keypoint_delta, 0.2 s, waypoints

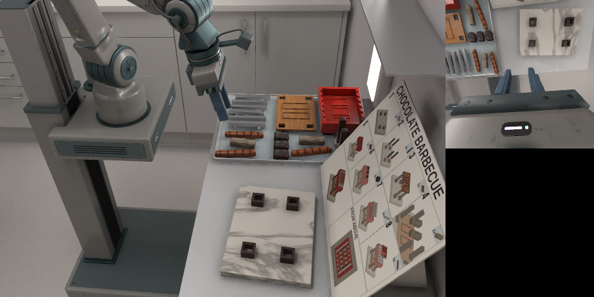R -24 514 757, 24 97 -3, -12 0 -99, 34. Base. Camera 1637, -3 63 77, 100 5 0

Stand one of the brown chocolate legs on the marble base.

R544520522518495498518494498 B500500500
